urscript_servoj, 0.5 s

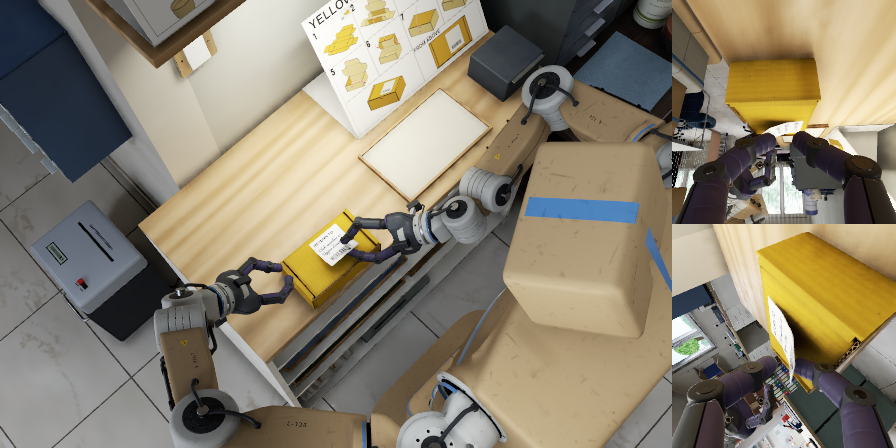R joints 69 16 -110 110 9 -54 -73, 408 75 91, 62 63 -47, -64 5 -77, 13, tips 0 -14 146, 0 15 146. L joints 96 46 -119 78 -29 48 -41, 452 213 109, -3 -77 -64, 100 -4 0, 14, tips 0 16 146, 0 -15 147. Torso joints 483. Base. Camera 0 394 1347, 33 -24 -91, -69 -72 -6
servoj([1.2021, 0.2707, -1.9202, 1.9264, 0.1605, -0.9405, -1.2763]) # right
rq_move(230) # right
set_thumb([0.000, -0.014, 0.146]) # right
set_index([0.000, 0.015, 0.146]) # right
servoj([1.6685, 0.8079, -2.0818, 1.3676, -0.4996, 0.8378, -0.7168]) # left
rq_move(227) # left
set_thumb([0.000, 0.016, 0.146]) # left
set_index([0.000, -0.015, 0.147]) # left
set_torso([0.483])
set_base([0.000, 0.000, 0.0000])

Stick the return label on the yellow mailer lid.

servoj([1.2215, 0.2827, -1.8690, 1.9293, 0.0663, -0.9299, -1.2188]) # right
rq_move(148) # right
set_thumb([0.000, -0.031, 0.146]) # right
set_index([0.000, 0.040, 0.146]) # right
servoj([1.5901, 0.7196, -1.9684, 1.4676, -0.4326, 0.5889, -0.6180]) # left
rq_move(226) # left
set_base([0.000, 0.000, -0.0001])
